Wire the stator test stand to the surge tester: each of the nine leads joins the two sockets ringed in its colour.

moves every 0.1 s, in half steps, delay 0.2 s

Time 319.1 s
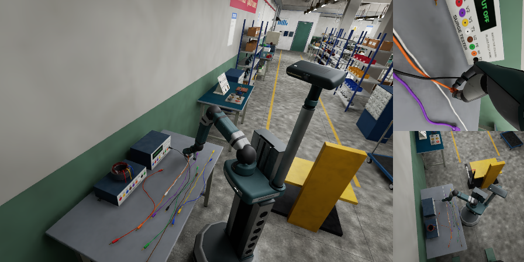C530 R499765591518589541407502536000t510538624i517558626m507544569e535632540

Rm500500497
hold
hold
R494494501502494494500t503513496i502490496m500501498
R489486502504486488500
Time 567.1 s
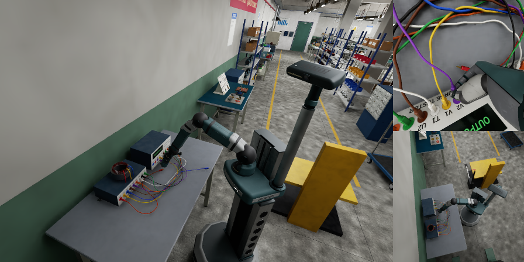C530 R448761564462550578473575439000t516537624i516559625m507545562e513637517

R489500505
R487500505
R488500503
R490500503
R493498503
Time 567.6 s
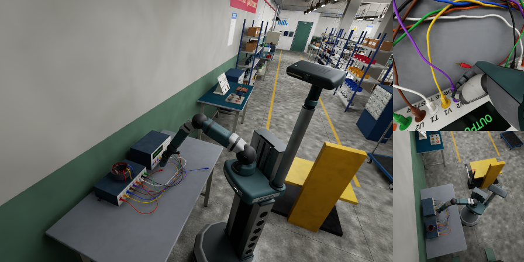C530 R445762565463551577475575438000t516537624i516559625m507545562e512639518

Rt500507498i501492498
Rt500509497i501490497
Rt500510497i502488496
Rt500512496i502487495
Rt500514495i502486494
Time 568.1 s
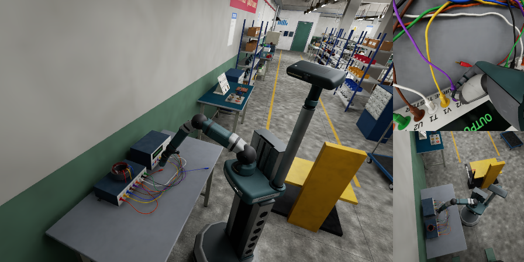C530 R444762565463551577475575438000t517537624i516558625m507545562e512639518

R496500502t501518493i503482493
R492500504t502528487i505474487m500500501
R488500506t502529487i505473487
R487498508i506472486
R487498505
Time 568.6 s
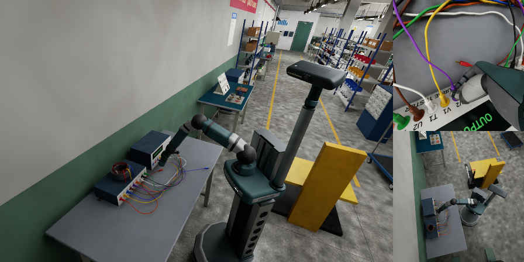C530 R443762566463551577475575438000t517538623i516558624m507545563e512640518

R487498505m500500499
R488500506500500500500t501521491i504478490
Rt500508498i501492498m499500500
R495500504t499499500i499501500m500500501
R498500503t499497500i499503500
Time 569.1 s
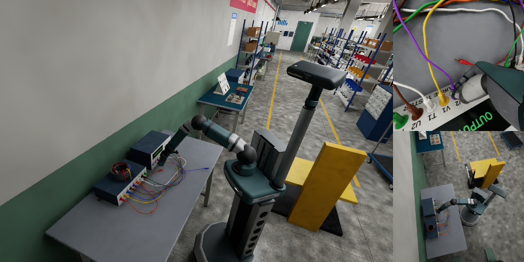C530 R442762566463552577475574438000t517538624i517558625m507545562e511641518

R502500501t499497500
R513500495i500502500
R525500489
R531500490t500497500i499500500m500500502
R529500494t499504500i500497500m499499511
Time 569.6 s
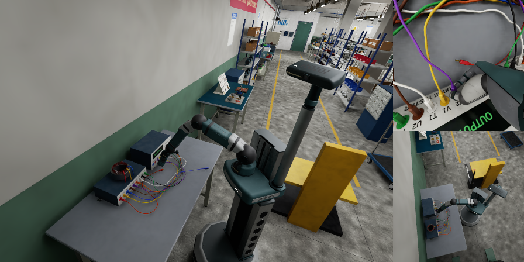C530 R443762566463552577475574438004t517534624i516561625m507545563e511640518

R521500498500500500500
R510498500i500497500
R504498501500500500500t499504500i500497500m500500502
R502498501t499503500i500497500
R499498502t499503500i500496500
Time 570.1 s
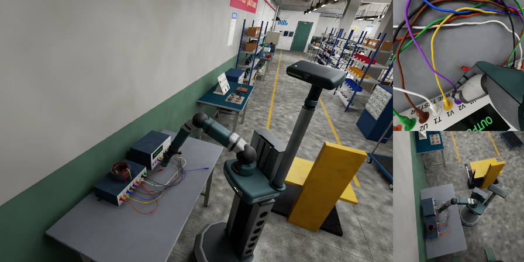C530 R448762565463551578475575439000t516538624i516559625m506544574e513637518

Rt500504500i501495500
R495498504t500504500i501495500
R491498506t500504500i501494499
R484498508t500505500i500499499
R478498514
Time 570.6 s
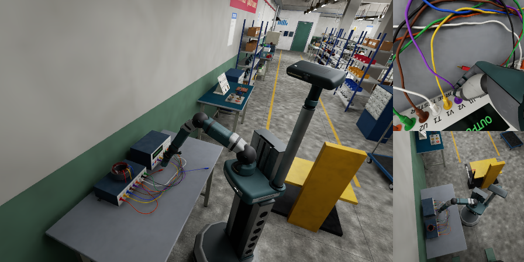C530 R448761565463551578475575439000t515541625i516557626m506544574e513637518

R471496516t501511495i502485495m500500499
R471496516t503522489i505473489m500500497
R475496511t504530483i507464482
R476498513m500500497
R476498513t502528484m500500497
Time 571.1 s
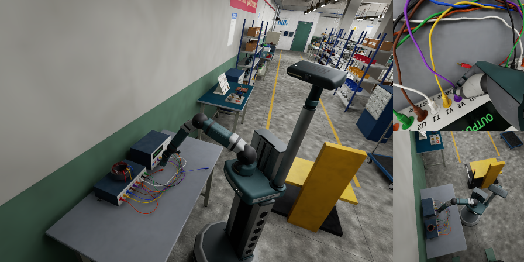C530 R446762566464553577476575438000t518545624i516555626m506544572e512639518

Rm500500497
Rm500500497
Rm500500497
R481496513t501528485i506470483
R487494511t500519491i504478489m500500501
R494494508t498500498i501496497m500500505
R498494506t497487501i499509500m500500504
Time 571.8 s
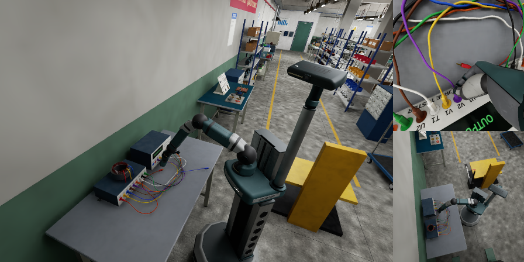C530 R446762565464553577476574438000t518545624i517553625m506544566e512639518

R499496504t496484501i498510500
R504494498t498484501i498510500m500500502
R508492489t499493500i498509500m500500502
R514486478t500499500m500500502
R519482474498504503500i500500501m500500502
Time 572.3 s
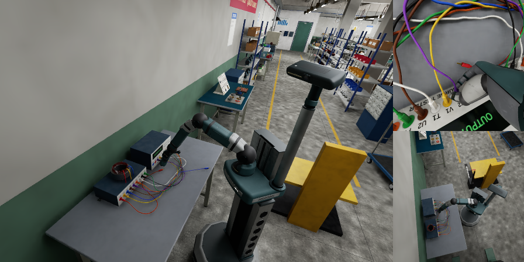C530 R446761566463551578475575439007t515531624i516562625m506544571e513638518

R519480474491516506500
R514480480483530510500i500497500
R509482487478542514500
R510482490474548516500t500497500i500502499
R507482493474550516500i500503500
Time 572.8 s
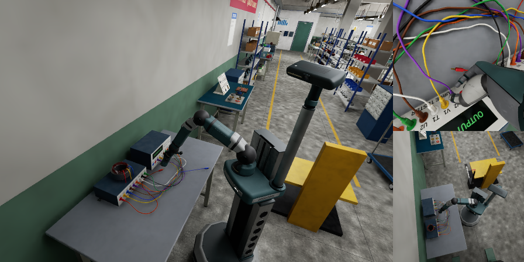C530 R450757560469555578465570437010t515529624i515565626m506544574e514631515

R508480496474550516500
R508480496473552517500
R507480497474552519500
R500484497474550519500
R493486500474550516500
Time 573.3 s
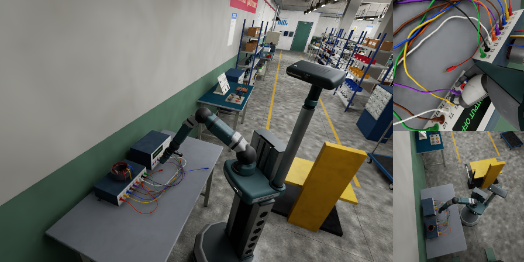C530 R453752558494569572430549447014t515527624i515567625m506544574e517626514

R486492500473550517500
R482500502473550517500
R483508503473550517500
R484512506474550519500
R487514505474550519500
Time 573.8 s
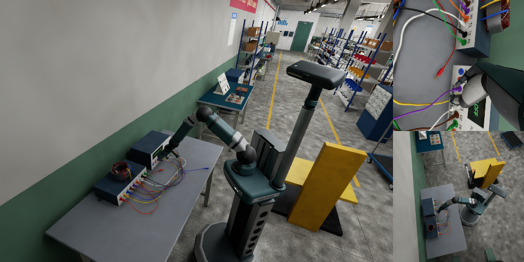C530 R452750557510585552407526475014t515526624i515567625m506544574e518625515

R488514503474550519500
R489516505474550519500
R491518506474550519500
R495518504474550519500
R495518504473550520500
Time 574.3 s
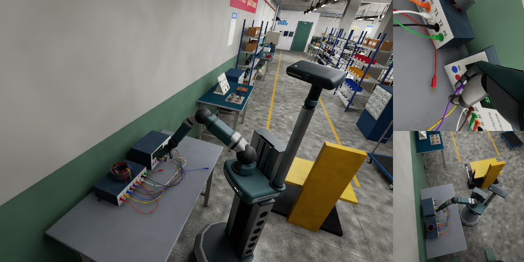C530 R449754558513596525402509515014t515526624i515567625m506544574e516630517

R495522504474546519500
R495524504476542517500
R496522502483532513500
R497520500490520507500
R498512499495508504500
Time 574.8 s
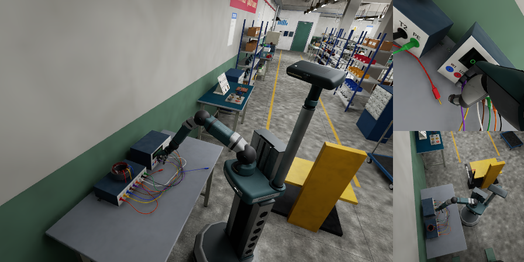C530 R447760558502600498415502552014t515526624i515567625m506544574e515634520

hold
R500500500
hold
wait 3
R502504494499502502500t500503500i500498500
R502510487497506505500t501508498i501493498m500500498
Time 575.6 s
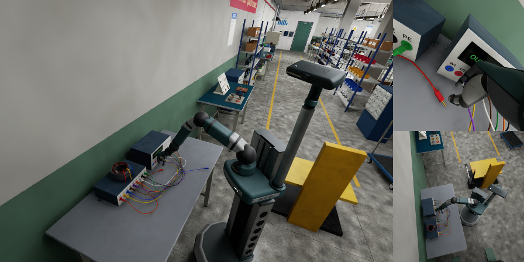C530 R446762557498600493420502560014t515526624i515567625m506544574e515637521

R502520477493512507500t500504499i500497499m500499500
R504528471489516509500t500499501i500501501m500500501
R503532475490514507500i499503501
R502532484493510507500t500497501
R500524490
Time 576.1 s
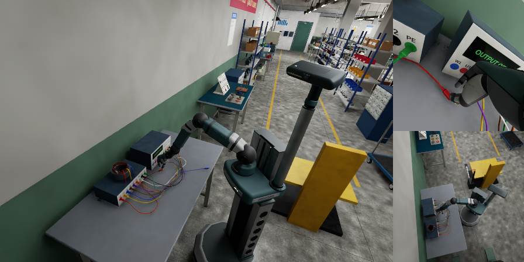C530 R446767552492599488425502566009t515530624i516565625m506543574e513638520

R499516494500498500500t500504500i500496500
R500508497511480491500t501506499i501496499m500500499
R498502496523460482500t500503500i500497500m499500500
R497500493530446479500t500505499i500496499m500500499
R497500490533444482500t500510497i501491498m500500497
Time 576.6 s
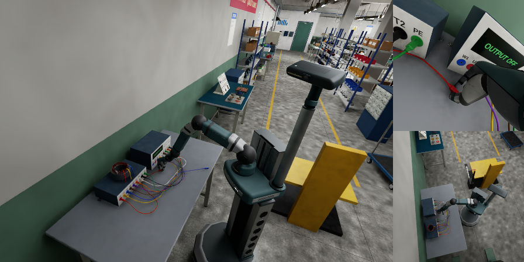C530 R447771551494599490422502562006t516532624i516562625m506544574e512642519

R499502492535444486500t501516495i502485495
R499502492538444488500t501509497i501492497m500500497
R501502491539446491500t501503499i500498499m500500497
R503504490541448495500t501502500i500498500m500500497
R501504491543450499500t501502500i500498500m500500497
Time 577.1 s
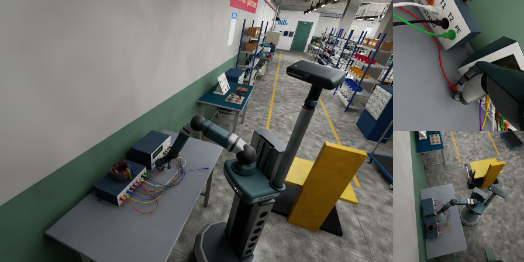C530 R447771550505597523402501518000t515536623i516559624m506544570e510642517

R504506491546454501500m500500497
R506506492550456506500
R506506492546464508500
R501504498515488503500t500501500i500499500m500500501
R498500503483512496500t500499500i500501500
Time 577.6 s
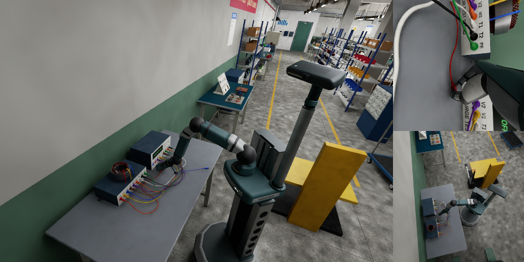C530 R447771549488580559403502477001t516535624i516559625m507544566e509643515

R495498507466528493500t500498500i500502500
R497498508462532495500t500498500
R497498508461536496500
R498498506465536497500
R498500503478524499500i500502500
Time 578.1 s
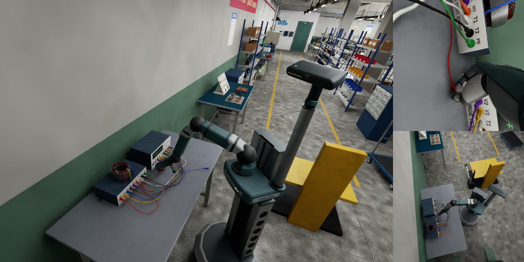C530 R447771550497589545400502491004t515533624i516560625m507544567e509643515

hold
hold
Rt500504500i500500501m500499507
R500502503
Rt500505500i500499501
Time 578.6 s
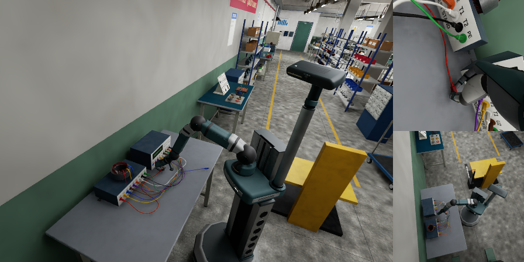C530 R447771550503594533400502505005t515533624i516561624m507544568e510642516

Rt500503499i500499500
R500502503t501508497i501493497m500501498
Rt502514495i502487495m500500497
Rt501514495i502486495m500500497
R501492498t501509497i501492497m500500497
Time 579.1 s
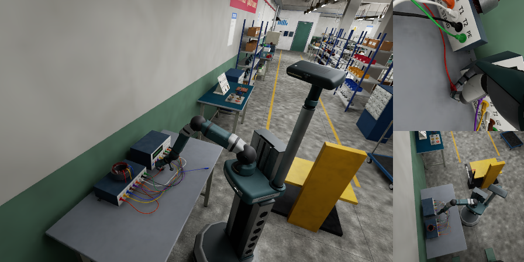C530 R447771550503594533400502505000t515536624i516560624m507544573e510642516

R502482494t501505499i500496499m500500497
R499466487500498500500m500500497
R497456483m500500497
R499458484500498500500t501506498i501495499m500500497
R500470490500498500500
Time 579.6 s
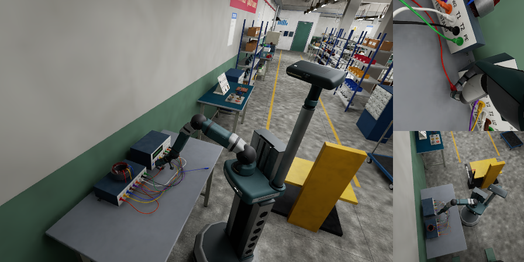C530 R447767548503594533400502504000t515536624i516560624m507544568e511639515

R499484494m500500497
hold
hold
Ri500494498m500501498
R500500500501498498500
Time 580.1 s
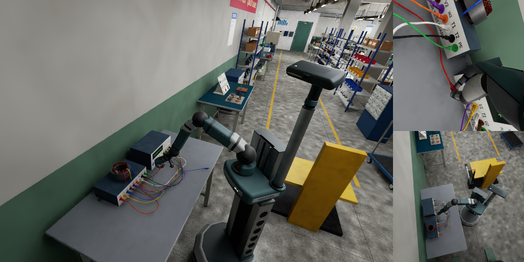C530 R446761546503594533400502503000t515537624i516560625m507544564e512633513

R502496501505492493500
R502490501507484487500
R503482502512474479500
R504478505517462473500
R507476507518456468500
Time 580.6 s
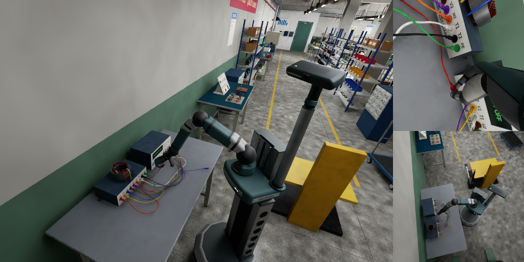C530 R447760547506593537400508495001t515536624i516559625m507545563e513632513

R509474509516452467500
R509474509516452467500
R512476511515450469500
R512484514512450469500
R513492517510448468500
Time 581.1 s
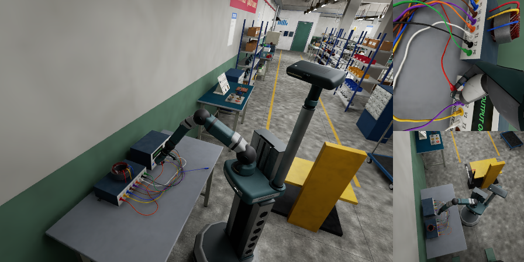C530 R449754549511583555416537461000t515537624i516559625m507545563e514628512

R506504519509448470500
R497514518507448473500
R492522514504446473500t501506498i501493498
R486524512503446475500t501508498i501492498
R485528511501452478500t502510497i502490497
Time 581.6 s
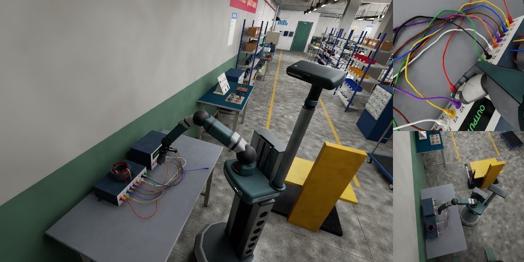C530 R450754554503576565453559434000t515537624i516559625m507545563e513631513

R482528512500460483500t502512497i502488496
R483524510499472487500t501513496i502487495
R485518507499486494500t501514495i502485494
R493510503t501512496i502488496
R497504500t501506498i501493498
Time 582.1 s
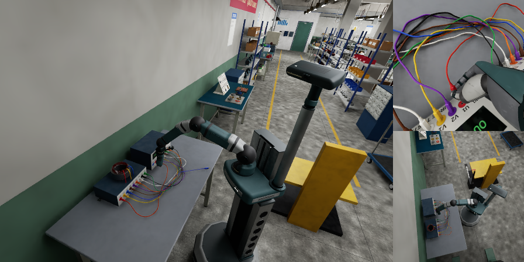C530 R445760556493576565489564424000t516537624i516559625m507545563e509643515

Rt501505498i501495498
Ri501494498
hold
hold
hold
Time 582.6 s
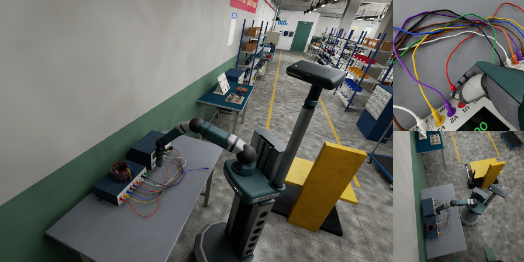C530 R445761557492576565489564424000t516537624i516559625m507545563e509645515

R497500500500502503500
R493502503501504506500
R490502503
R488500503500502503500
R487500505
R487500505
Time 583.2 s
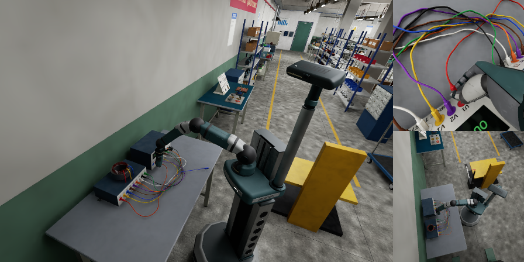C530 R444761557492575566486564425000t516537624i516559625m507545563e508645515

R489500505
R490500503
R493500503t500505499
Rt499506499i501493498
Rt498508498i501491497
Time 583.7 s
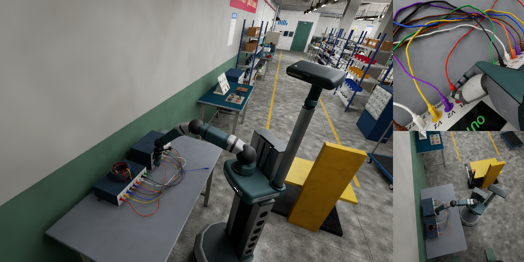C530 R441761558492575566485564425000t516537624i516559625m507545563e508648515

Rt499509497i502490497
Rt499511496i502488496
Rt499512495i502486495
R496500502t499517493i503482492
R492500504t501526488i506473487
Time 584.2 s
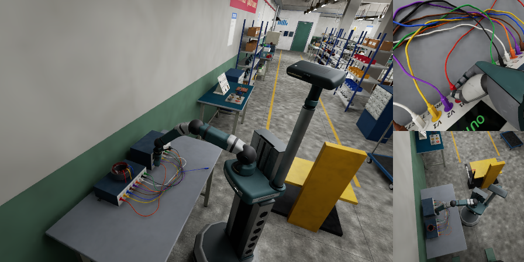C530 R440761558492575566485564425000t517537624i516559625m507545563e508648515

R488498506t501527487i506472486
R485498507
R484500508
R488502506
R489498505t499520491i504478490
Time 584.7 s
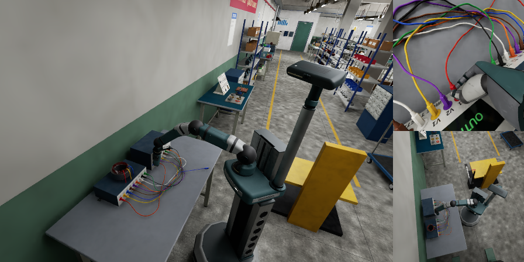C530 R439761559492575566485564425000t517538623i516558624m507545563e507650515

R492498504t499507498i501492498
R496500502t499499500i499501500
R499500502t499497500i499503500
R503500500
R513500495
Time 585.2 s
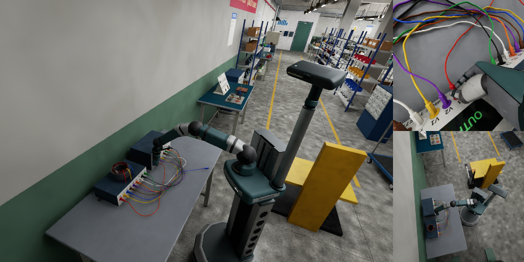C530 R438761559492575566485564425000t518538624i516560625m507545563e507651515

R526500491
R531500490
R530500492t497502501i499498501m499499512
R521498495
R510498497t498502501i500496501
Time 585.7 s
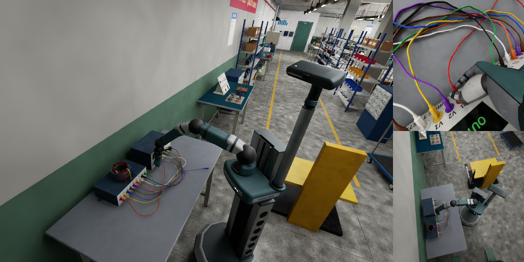C530 R442761558491575566485565425003t518535623i516562625m507545563e508646515

R503498500t500504500i501494500
Rt500505500i501493500
Rt500505500i501492499
R499498502t500504500i501492499
R495498504t500505500i501496499
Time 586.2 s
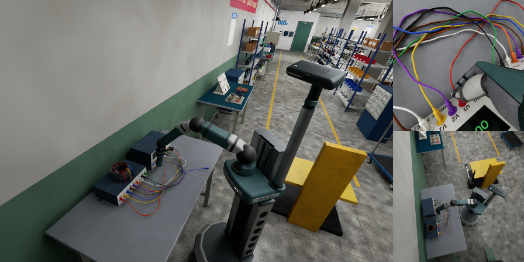C530 R445761557492575566485565425000t515540624i516557626m506544574e509644515

R490498507t500506500
R485498511t500505499i501494498
R478498514t500513494i502482493m500500498
R474498516t501526488i505469486m500500497
R474496516t502534483i508465480m500500497
